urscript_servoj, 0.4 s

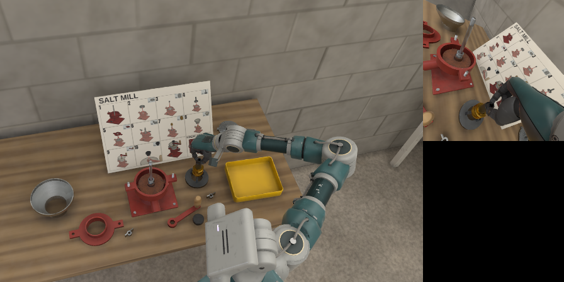R joints 96 75 -113 108 72 -36 22, 534 -288 894, 3 1 -100, 94 35 3, 3, tips 16 34 124, 16 58 126, 7 45 63, -10 43 56, -22 42 51. Torso joints 676. Base. Camera -87 302 2153, 42 -43 -80, -61 -78 10
servoj([1.6786, 1.3082, -1.9687, 1.8899, 1.2546, -0.6344, 0.3773])
rq_move(248)
set_thumb([0.016, 0.034, 0.124])
set_index([0.016, 0.058, 0.126])
set_middle([0.007, 0.045, 0.063])
set_ring([-0.010, 0.043, 0.056])
set_little([-0.022, 0.042, 0.051])
set_torso([0.676])
set_base([0.000, 0.000, 0.0000])

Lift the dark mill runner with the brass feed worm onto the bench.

servoj([1.6600, 1.3035, -1.9707, 1.8828, 1.2397, -0.6153, 0.3851])
rq_move(255)
set_thumb([0.019, 0.062, 0.112])
set_index([0.021, 0.030, 0.111])
set_middle([0.006, 0.045, 0.063])
set_little([-0.021, 0.042, 0.051])
set_base([0.000, 0.000, 0.0002])
